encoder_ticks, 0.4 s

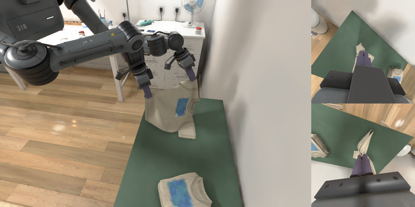R joints 72 5 -75 68 -83 -32 106, 570 24 240, 25 7 -97, -62 78 -10, 4. L joints 41 -6 -7 65 35 -75 12, 731 214 250, 49 8 -87, 57 -78 26, 3. Torso joints 616. Base. Camera 818 -486 715, -28 67 -69, 93 37 -1
2864,2106,1199,2817,1103,1684,3259,4,2516,1980,1971,2783,2451,1198,2184,3,616,0,0,2048

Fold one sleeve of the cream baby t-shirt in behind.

2936,2227,1109,3014,1140,1751,3235,0,2451,1992,1919,2960,2586,1105,2233,1,617,0,0,2048
